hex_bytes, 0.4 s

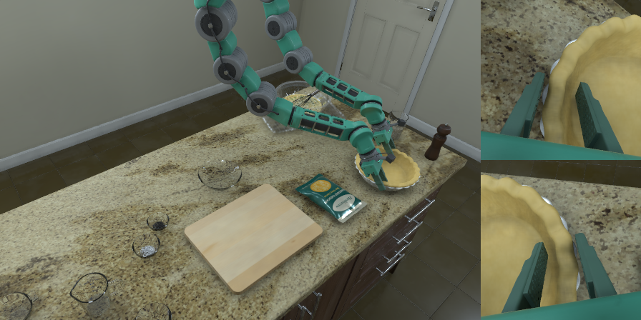R 589 959 998, 53 80 -28, -46 0 -89, 38. L 690 959 1193, 54 80 -28, -46 0 -89, 42. Base. Camera 994, 2 65 76, 100 -3 0

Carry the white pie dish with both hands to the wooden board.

800800800800800800FFF7FB7FE804800800800FFF800800800
